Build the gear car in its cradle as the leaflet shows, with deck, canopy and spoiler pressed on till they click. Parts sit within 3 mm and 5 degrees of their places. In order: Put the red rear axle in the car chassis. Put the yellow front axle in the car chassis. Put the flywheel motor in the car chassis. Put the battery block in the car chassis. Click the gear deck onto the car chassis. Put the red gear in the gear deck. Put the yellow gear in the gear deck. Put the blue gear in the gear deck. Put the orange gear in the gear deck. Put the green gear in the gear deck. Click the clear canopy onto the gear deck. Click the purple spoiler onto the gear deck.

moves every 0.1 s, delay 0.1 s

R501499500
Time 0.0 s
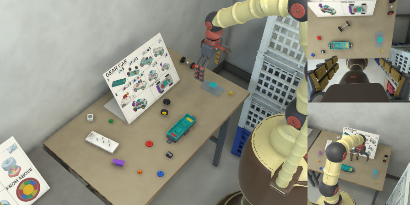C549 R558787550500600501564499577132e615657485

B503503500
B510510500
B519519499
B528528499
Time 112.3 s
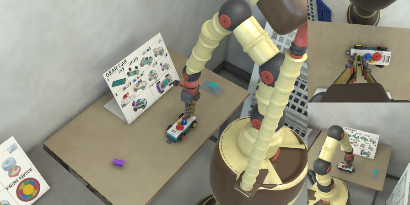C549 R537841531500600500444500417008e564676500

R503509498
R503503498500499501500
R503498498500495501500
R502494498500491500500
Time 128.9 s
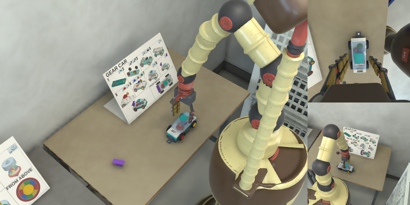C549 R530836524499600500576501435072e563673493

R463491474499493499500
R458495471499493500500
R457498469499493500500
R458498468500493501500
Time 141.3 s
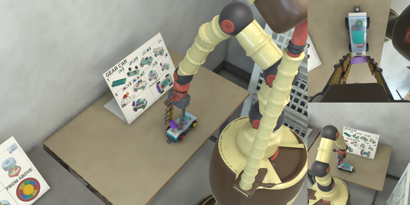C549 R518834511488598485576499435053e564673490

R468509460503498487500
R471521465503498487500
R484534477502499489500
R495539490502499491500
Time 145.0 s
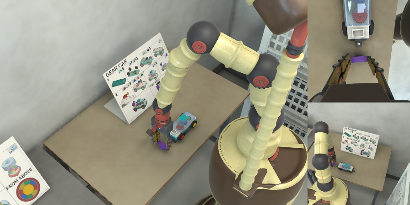C549 R503852494500600500576500435055e538685481

hold
hold
R501497500
R501490500
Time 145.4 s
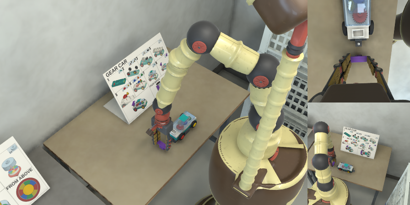C549 R503852494500600500576500435054e538685481

R501480500
R501467501
R503458503
R507452507
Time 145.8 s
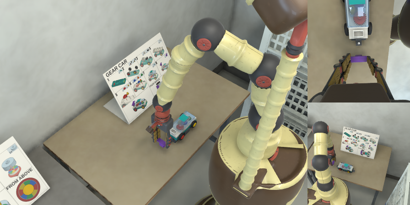C549 R503845494500600500576500435054e543680480

R512453513
R521467523
R528485532
R528507532
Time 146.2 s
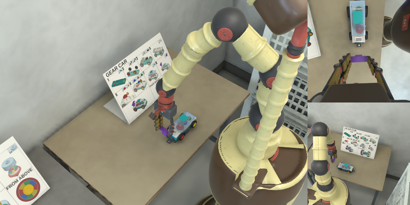C549 R508828499499600500576501435054e557668478

R523521526
R515525514
R507520505501500500500
R503510500
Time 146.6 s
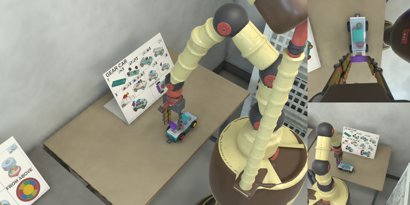C549 R516832509500600499576499435054e557671485

hold
hold
hold
R501501501
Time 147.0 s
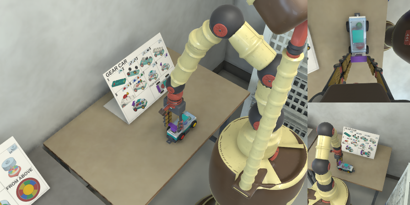C549 R517836509500600500576500435054e556673486

R502503500
R502505500
R502504500
R501503500
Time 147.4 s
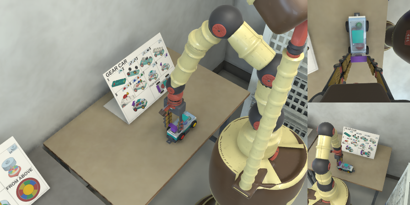C549 R518838509500600500576500435054e555674487

R501503500
hold
hold
hold
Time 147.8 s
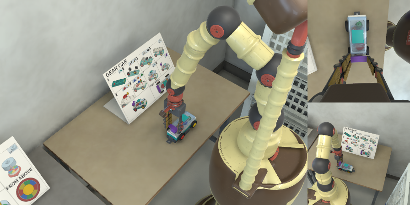C549 R517840509500600500576500435054e554675487

hold
hold
R501501500
R501503500
R501505500
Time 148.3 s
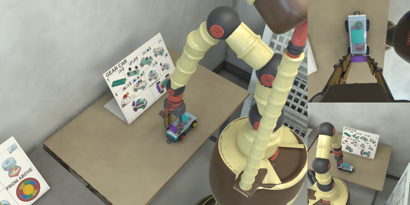C549 R517840509500600500576500435054e554675488

R502507500
R502510500
R501512500
hold
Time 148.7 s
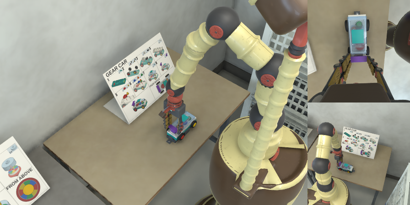C549 R517841509500600500576500435054e553676488

hold
R502507500
R502503500
R502498500
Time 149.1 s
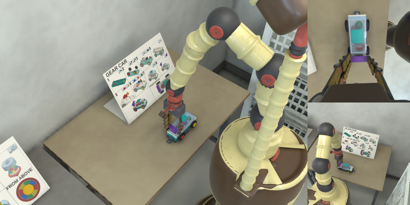C549 R517841509500600500576500435054e552676488

R502494500
R502493500
hold
hold
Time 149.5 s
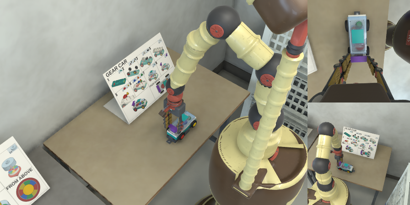C549 R517839510500600499576500435054e554675488

hold
hold
R501501500
R501503500500501500516
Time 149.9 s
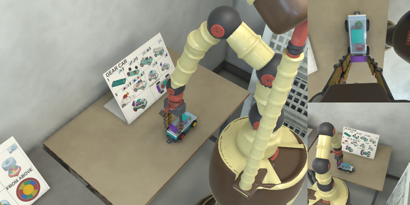C549 R517839509500600500576500435054e554675487

hold
hold
R502499500
hold
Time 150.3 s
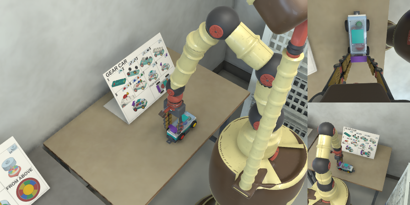C549 R517840509500600500575500434054e553675488

hold
hold
R502498500500500500500
hold
R501499500
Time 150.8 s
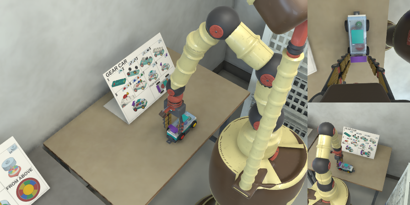C549 R518840509500600500575500434066e553675488

R501497500
R501488500
R501475500500500500540
R504463498
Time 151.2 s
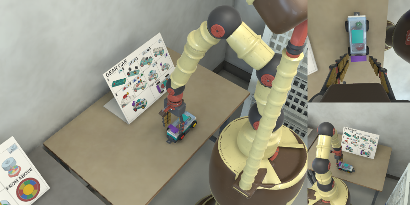C549 R517838509500600500575500434070e554674487

R509456496
R516455492
R520458489
R518468490
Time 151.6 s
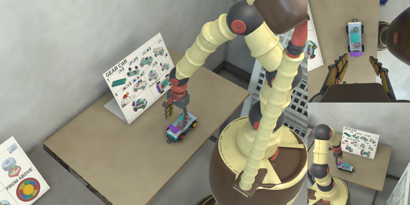C549 R522821507499600500575501434077e568664479

R514478493
R507489497
R503496499
hold
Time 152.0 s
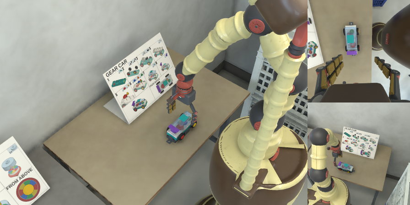C549 R526813504500600500575500434110e578659473

hold
hold
hold
R502498500
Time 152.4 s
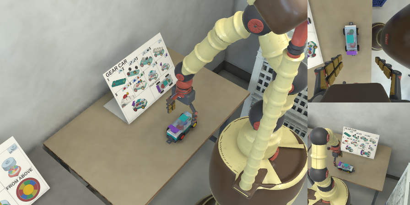C549 R526813504500600500575500434110e578659473

R503498500
hold
hold
hold
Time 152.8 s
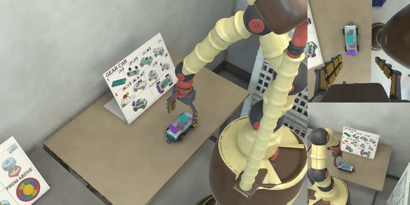C549 R526813504500600500575500434110e578659473

hold
hold
hold
hold
